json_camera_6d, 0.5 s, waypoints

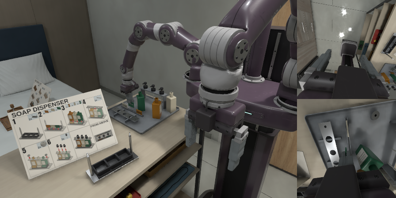R -121 13 1313, 3 89 46, 65 -37 66, 3. L 136 112 447, 4 89 45, -69 -30 66, 94. Base. Camera 692, -4 -89 -45
{"right": {"position": [-0.121, 0.013, 1.313], "rotation": [-0.757, -0.278, 0.591, 0.652, -0.369, 0.662], "gripper": 0.003}, "left": {"position": [0.136, 0.112, 0.447], "rotation": [-0.727, 0.340, -0.597, -0.686, -0.304, 0.662], "gripper": 0.094}, "base": [0.000, 0.000, 0.000]}

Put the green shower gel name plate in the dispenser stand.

{"right": {"position": [-0.118, 0.053, 1.118], "rotation": [-0.989, -0.028, 0.143, 0.140, -0.455, 0.879], "gripper": 0.000}, "left": {"position": [0.135, 0.112, 0.447], "rotation": [-0.727, 0.340, -0.597, -0.686, -0.305, 0.661], "gripper": 0.094}, "base": [0.000, 0.000, 0.000]}
